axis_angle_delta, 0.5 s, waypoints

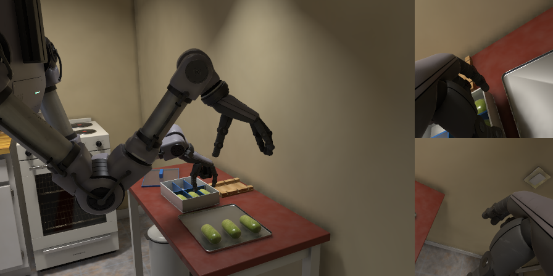R 549 -83 337, 0 -1 -100, 100 1 0, 96, tips 15 -12 123, 26 105 124, 5 106 125, -16 106 122, -40 102 103. L 527 325 97, 2 -3 -100, -91 -42 -1, 37, tips 15 -11 125, 24 -82 126, 5 -43 74, -11 -40 65, -27 -38 59. Base. Camera 336 -833 553, 17 96 -23, 98 -18 -2

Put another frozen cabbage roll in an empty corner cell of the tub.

right position: 0.0 0.0 0.0
left position: -2.0 -12.9 -1.9; rotation: -0.96 -0.28 -0.04 33.2; gripper: 3.7; thumb: 0.0 0.0 0.0; index: 0.0 0.0 0.0; middle: 0.0 0.0 0.0; ring: 0.0 0.0 0.0; little: 0.0 0.0 0.0
base: 0.0 0.0 0.0
